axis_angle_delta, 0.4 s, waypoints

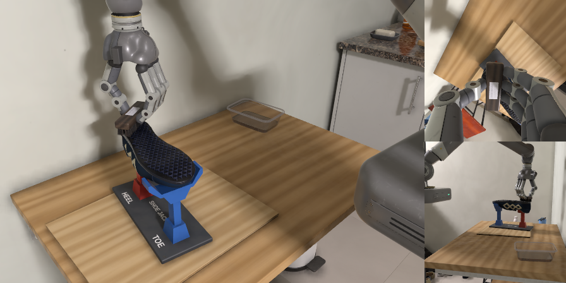R 635 286 238, 0 1 -100, -77 -64 -1, 28, tips 0 -29 175, 30 22 178, 0 22 177, -30 22 178. Base. Camera -90 613 588, 70 -52 -49, -60 -80 -1

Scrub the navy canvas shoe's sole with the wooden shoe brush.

position: 4.4 -0.3 0.5; rotation: -0.48 -0.88 0.00 0.7; gripper: 1.3; thumb: 0.0 2.2 -0.7; index: 0.0 -1.4 -0.5; middle: 0.0 -1.3 -0.5; ring: 0.0 -1.3 -0.5
base: 0.0 0.0 0.0
